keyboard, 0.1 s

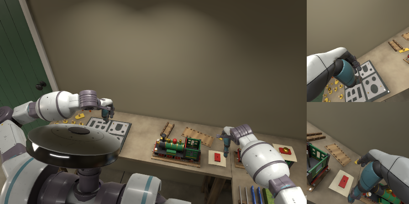R 418 963 768, 1 100 0, 21 0 98, 113, tips 21 -8 153, 34 125 155, 10 124 155. L -256 861 883, 1 100 0, -22 1 -98, 17, tips 21 -39 153, 33 -77 154, 9 -77 155. Base. Camera 1115, 0 64 77, 100 -1 0

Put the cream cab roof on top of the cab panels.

R> a6 f10 w3 x1
